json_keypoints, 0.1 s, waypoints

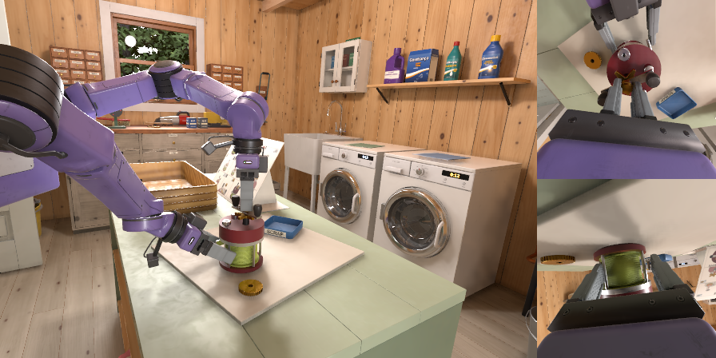R 492 203 52, 66 50 -56, -60 80 0, 81. L 551 211 169, 0 -1 -100, -17 99 -1, 21. Base. Camera 651 -466 394, -7 97 -23, 100 8 4
{"right": {"points": [412.8, 143.3, 119.1, 522.3, 163.1, 51.7, 461.7, 243.3, 51.8]}, "left": {"points": [550.2, 211.2, 288.7, 547.1, 230.6, 168.6, 553.9, 190.6, 168.8]}, "base": [0.0, 0.0, 0.000]}

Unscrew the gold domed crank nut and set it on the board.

{"right": {"points": [412.7, 142.8, 119.7, 519.3, 166.2, 52.2, 464.9, 238.7, 52.3]}, "left": {"points": [550.4, 211.0, 288.0, 544.1, 218.4, 168.0, 556.8, 202.9, 168.1]}, "base": [0.2, 0.0, 0.001]}
